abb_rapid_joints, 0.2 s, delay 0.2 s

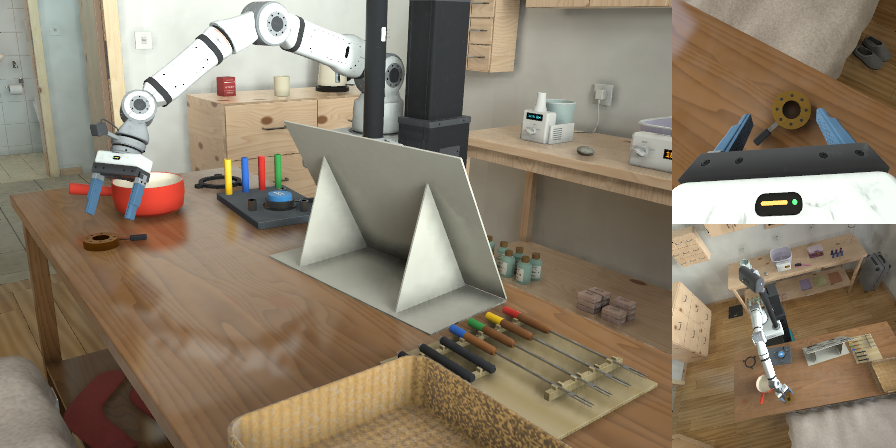R joints -90 65 58 28 31 -49, 8 810 70, -25 45 -86, 88 47 -1, 90. Torso joints 513. Base. Camera -1220 1269 449, 72 -62 -31, -65 -76 1
MoveAbsJ [-89.8,65.4,58.3,28.2,31.4,-49.0], vmax, fine, tool0;
g_MoveTo 89.8;
Set_torso [513.1];
Set_base [0.0,0.0,0.0];

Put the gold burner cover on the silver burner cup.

MoveAbsJ [-90.1,67.1,55.3,26.7,31.3,-46.0], vmax, fine, tool0;
